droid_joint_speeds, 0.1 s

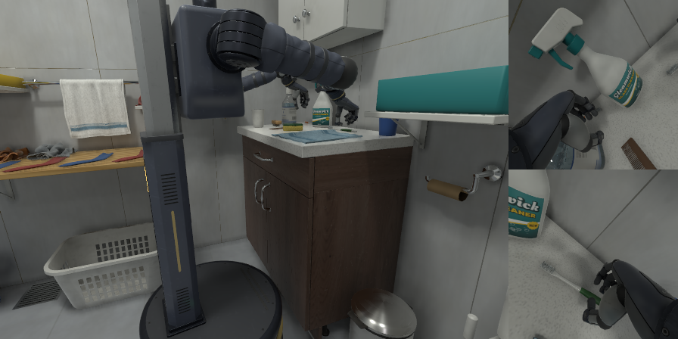R joints 78 -1 -82 58 42 -74 65, 680 64 881, 1 0 -100, 100 -4 1, 15, tips 17 26 106, 17 68 107, 6 43 74, -10 40 66, -22 39 59. L joints 64 56 -51 93 49 -70 22, 649 366 971, 14 17 -98, -99 10 -13, 30, tips 15 -24 124, 21 -69 125, 4 -69 125, -12 -70 122, -27 -72 109. Torso joints 639. Base. Camera -173 -810 1000, 40 88 -26, 91 -42 -3

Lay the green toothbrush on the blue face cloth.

[-0.02, 0.00, -0.01, -0.02, -0.01, 0.02, 0.00, 0.84, 0.000, 0.000, 0.000, 0.000, 0.000, 0.000, 0.000, 0.000, 0.000, 0.000, 0.000, 0.000, 0.000, 0.000, 0.000, 0.00, 0.00, 0.00, 0.00, 0.00, 0.00, 0.00, 0.69, 0.000, 0.000, 0.000, 0.000, 0.000, 0.000, 0.000, 0.000, 0.000, 0.000, 0.000, 0.000, 0.000, 0.000, 0.000, 0.000, 0.000, 0.000, 0.00]
